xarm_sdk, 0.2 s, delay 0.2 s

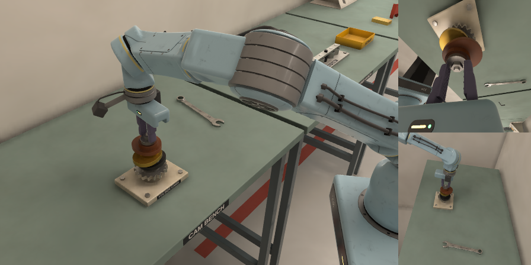R 637 -36 146, 0 0 -100, 77 -63 0, 26. Camera 394 638 639, 14 -80 -58, -99 -17 0
arm.set_servo_cartesian([637.5, -36.4, 146.0, 180.0, 0.2, 50.7])
arm.set_gripper_position(307)

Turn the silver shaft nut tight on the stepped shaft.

arm.set_servo_cartesian([640.2, -25.2, 146.6, 180.3, 0.3, 105.6])
